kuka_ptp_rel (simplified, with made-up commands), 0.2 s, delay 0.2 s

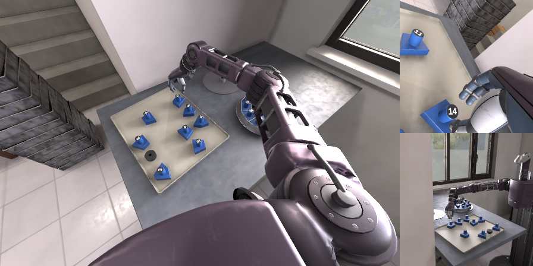R joints 77 32 -74 68 89 -60 -21, 624 -102 95, -1 0 -100, 62 78 -1, 30, tips 13 18 105, 20 60 105, 5 61 105, -8 33 56, -18 33 50. Torso joints 623. Base. Head -20 57. Camera 117 -25 510, 50 -18 -84, -34 -94 0

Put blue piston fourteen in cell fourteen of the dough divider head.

PTP_REL {A1 -0.13, A2 -0.18, A3 -0.01, A4 -0.23, A5 -0.10, A6 0.16, A7 -0.21}
GRIP(30.1)
